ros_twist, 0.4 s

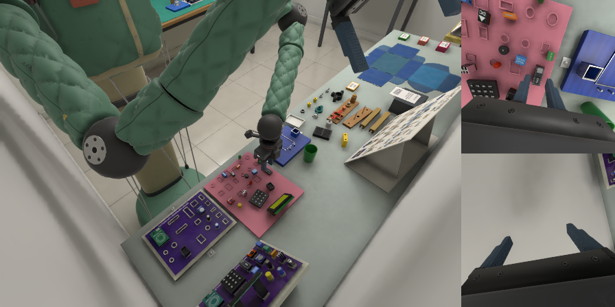R 863 150 1492, 78 -27 -57, -58 4 -81, 110. L 554 276 837, 0 0 -100, -9 100 0, 30. Camera 982 -190 1649, -53 37 -76, 62 78 -6

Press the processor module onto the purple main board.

right_twist: {linear: {x: 0.000, y: 0.000, z: 0.000}, angular: {x: 0.00, y: 0.00, z: 0.00}}
right_gripper: {position: 0.110}
left_twist: {linear: {x: 0.001, y: 0.001, z: -0.045}, angular: {x: 0.00, y: 0.00, z: 0.00}}
left_gripper: {position: 0.030}
